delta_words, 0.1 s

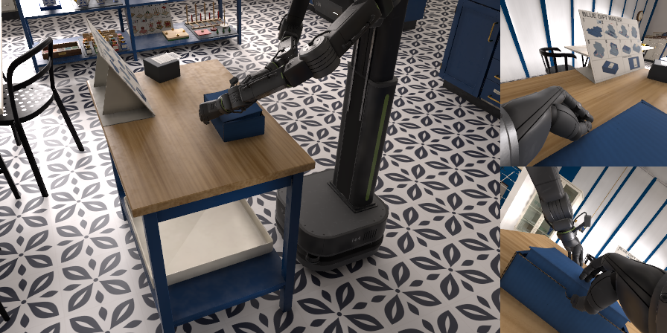R 4 783 1509, -38 85 -35, -78 -50 -36, 31, tips 13 21 103, 17 62 104, 4 67 105, -11 66 102, -23 62 92. L -146 810 1434, -11 74 66, 99 0 17, 0, tips 12 -34 103, 19 -41 105, 3 -41 105, -11 -42 102, -23 -44 92. Base. Camera 1651, 0 59 81, 100 0 0

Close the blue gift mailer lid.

R right 4 down 18 tipaway 0 open 9t499493501i500504501m500499500r500500500l500506500 L right 0 tipaway 0t500499500i500499500m500501499r500500500l500500500 B500500500
